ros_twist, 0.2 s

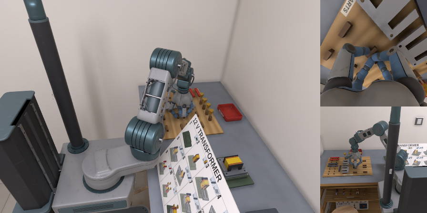R 450 371 26, 0 0 -100, 100 1 0, 36, tips 0 -27 156, 7 0 147, 0 28 156, -7 0 147. Base. Camera 186 -508 764, 13 79 -60, 99 -15 2

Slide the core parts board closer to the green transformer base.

twist: {linear: {x: -0.021, y: -0.024, z: -0.001}, angular: {x: 0.00, y: 0.00, z: 0.00}}
gripper: {position: 0.021}
thumb: {thumb_x: 0.000, thumb_y: 0.007, thumb_z: 0.000}
index: {index_x: -0.003, index_y: 0.000, index_z: 0.009}
middle: {middle_x: 0.000, middle_y: -0.015, middle_z: -0.003}
ring: {ring_x: 0.002, ring_y: 0.000, ring_z: 0.009}
cmd_vel: {linear: {x: 0.000, y: 0.000}, angular: {z: 0.00}}
